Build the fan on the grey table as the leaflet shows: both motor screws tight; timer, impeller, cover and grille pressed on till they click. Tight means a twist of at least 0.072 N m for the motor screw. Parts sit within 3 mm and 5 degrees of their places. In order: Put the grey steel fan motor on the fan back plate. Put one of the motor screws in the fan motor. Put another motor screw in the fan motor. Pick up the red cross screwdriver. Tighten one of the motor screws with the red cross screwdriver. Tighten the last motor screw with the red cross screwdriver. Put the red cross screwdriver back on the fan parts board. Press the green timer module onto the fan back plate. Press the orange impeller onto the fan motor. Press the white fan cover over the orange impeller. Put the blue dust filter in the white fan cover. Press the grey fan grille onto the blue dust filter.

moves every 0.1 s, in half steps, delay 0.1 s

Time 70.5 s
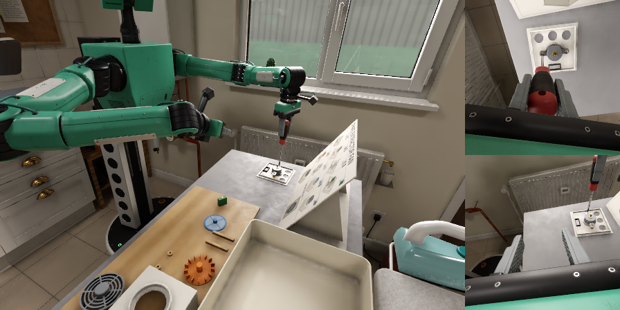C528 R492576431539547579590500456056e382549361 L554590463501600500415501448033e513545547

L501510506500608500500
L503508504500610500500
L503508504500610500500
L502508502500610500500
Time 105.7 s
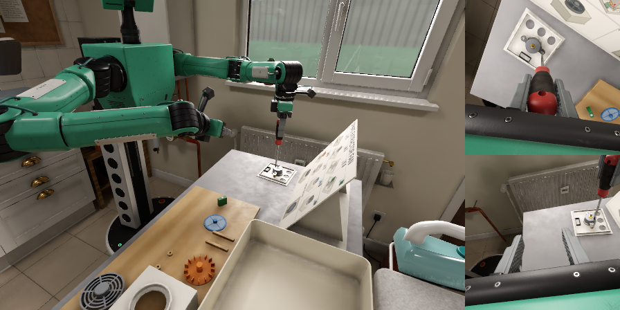C528 R492576431539547579590500456056e382550361 L547584448501600500498500400033e508539534

L496504503500450500500
L496504503500474500500
hold
hold
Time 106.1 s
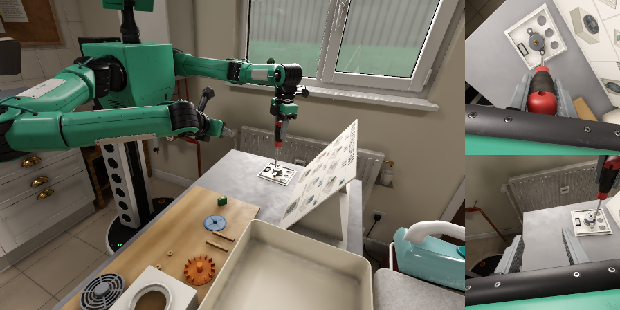C528 R492576431539547579590500456056e382550361 L547586448501600500530500405033e507542533

L499496504
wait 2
L501504508498498500500
L503512508
L501518506
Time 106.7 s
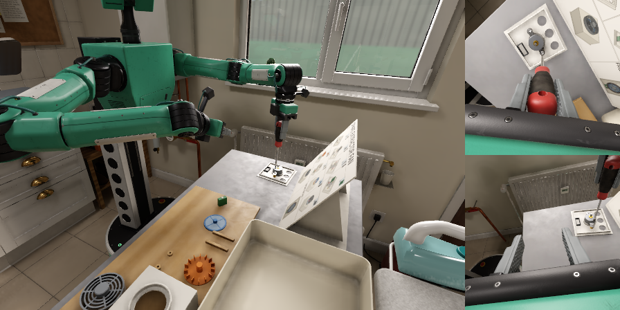C528 R492576431539547579590500456056e382550361 L547586448501600500531500405033e508542534

L495518505500500498500
L494512503
L498506502500508500500
L499504504500546500500
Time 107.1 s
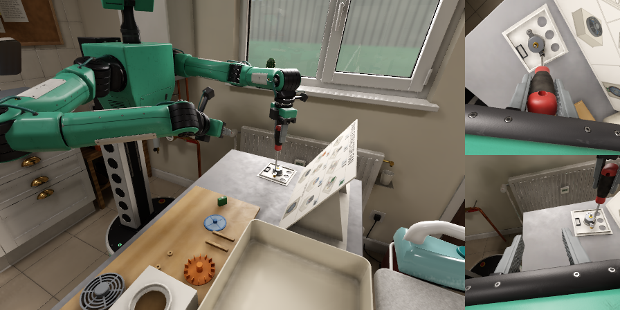C528 R492576431539547579590500456056e382550361 L547590449501600499531499405033e508544535

L499504504500588500500
L501502504500606500500
L501502504500608500500
L497502507500608498500
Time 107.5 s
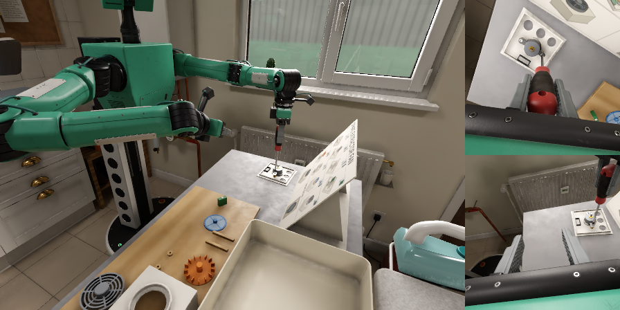C528 R492576431539547579590500456056e382550361 L547590449501600499476499403033e508543535

L497502507500608498500
L501502506500608500500
L500502502502610500500
L498502502502610498500
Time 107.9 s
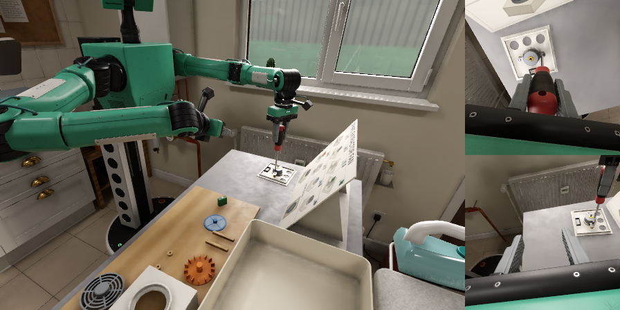C528 R492576431539547579590500456056e382550361 L547590449500600498408500462033e508542535

L499502506500608498500
L501502506500608500500
L500502502502608500500
L498502502502610498500
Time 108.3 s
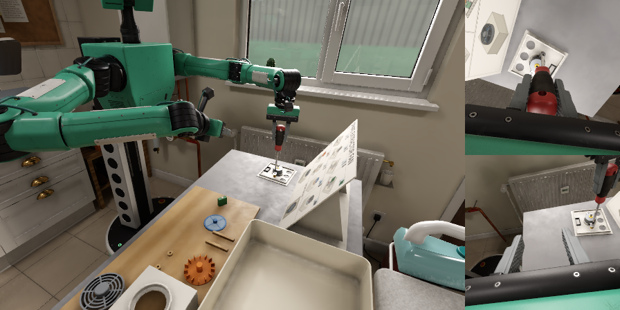C528 R492576431539547579590500456056e382550361 L547590449500600499410501543033e508541535

L499502504500610498500
L501502504500608500500
L501502504500608500500
L499502504500610498500
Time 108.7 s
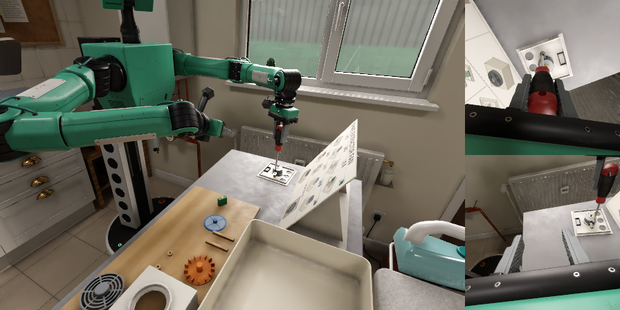C528 R492576431539547579590500456056e382550361 L547590449500600499471501596033e508540535

L499502504500602498500
L499502504500566498500
L496502503502530498500
L500502502502510500500
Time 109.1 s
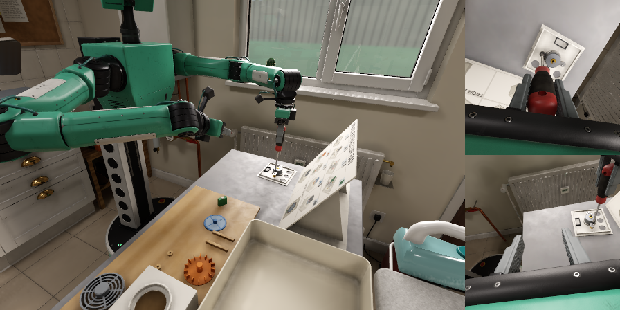C528 R492576431539547579590500456056e382550361 L547590449501600499532501595033e509540536

hold
hold
hold
L499494504
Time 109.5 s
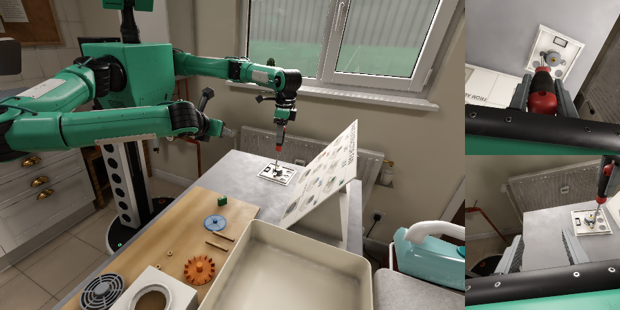C528 R492576431539547579590500456056e382550361 L547590449500600499534500594033e508540535

L497488505500498498500
L497488505500484498500
L499490504500464500500
Re506502501 L498494502500434500500e495508491
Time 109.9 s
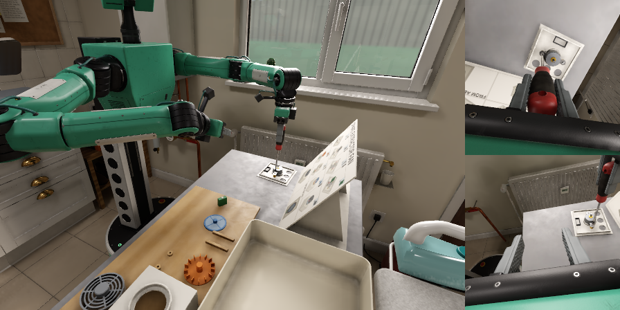C528 R492576431539547579590500456056e382550361 L547589449501600499529500596033e509539536

L497496505498406500500
L497498505498396500500
L499498504500394500500
L496498501500394500500
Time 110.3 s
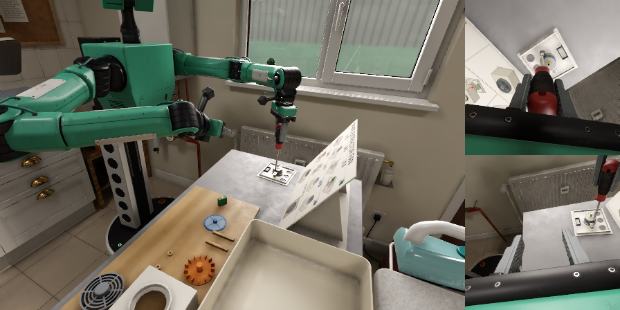C528 R492576431539547579590500456056e382550361 L547589449501600499465501594033e509540536

L497498505498392500500
L499498504498392500500
L499498504498394500500
L496496501500394500500
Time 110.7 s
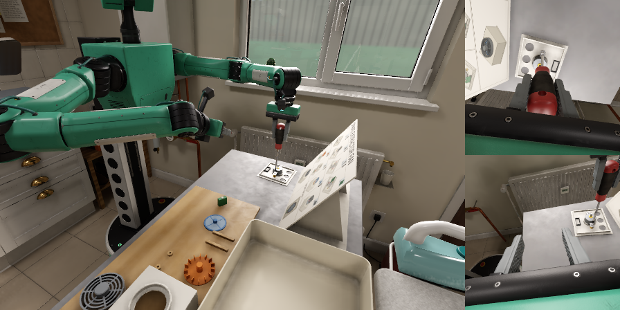C528 R492576431539547579590500456056e382550361 L547589449501600499404501528033e509541536

L496496503500392500500
L498498502500392500500
L499498504500392500500e494510489
L498498502500394500500
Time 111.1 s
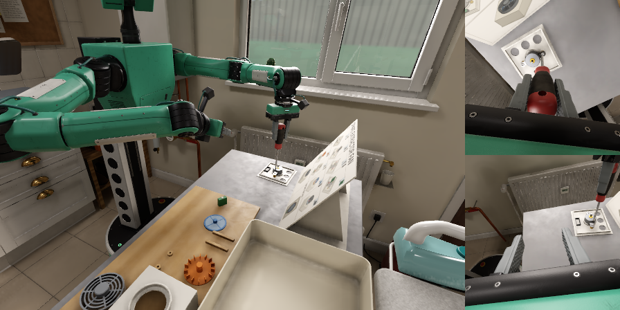C528 R492576431539547579590500456056e382550361 L547589449501600499410501457033e508541535

L499498504498394500500
L498496502500392500500
L499496504500392500500
L498498502500392500500
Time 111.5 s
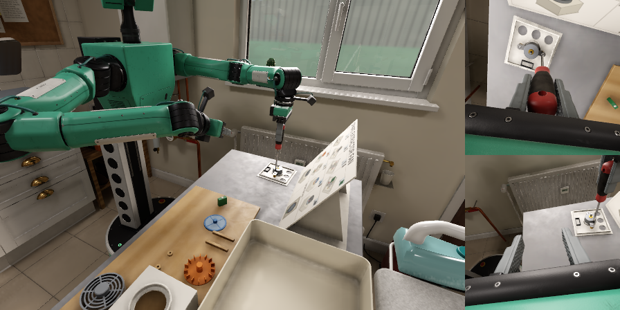C528 R492576431539547579590500456056e382549361 L547589449501600499471500404033e508542535

L499498506498392500500
L496498503500392500500
L496498503500394500500
L498498502500394500500
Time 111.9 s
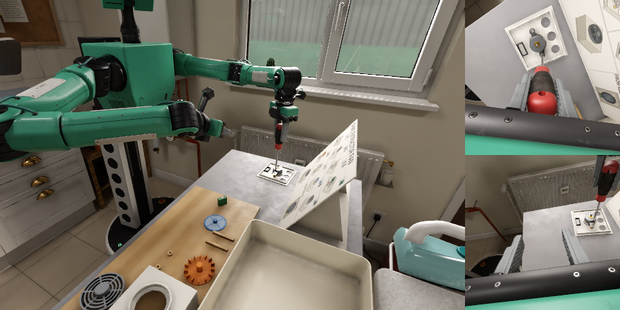C528 R492576431539547579590500456056e382549361 L547589449501600499551499414033e508543535

L498496502500400500500
L497496505498438500500
L499498506498478500500
L499498506
